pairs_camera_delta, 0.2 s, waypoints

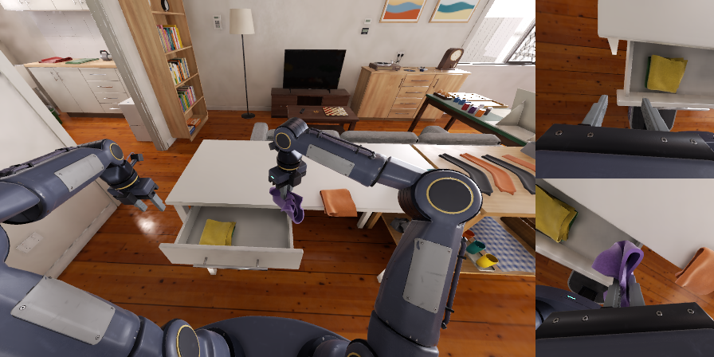R 61 53 601, 1 73 68, 83 -39 40, 11. L -384 96 594, 9 68 73, 99 -3 -10, 56. Base. Camera 1427, 0 -75 -66

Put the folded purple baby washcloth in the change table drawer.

R: position x=-6 y=+4 z=-4 rotation rx=-1.0 ry=+4.8 rz=+5.6 grip=-5 | L: position x=+0 y=+0 z=+0
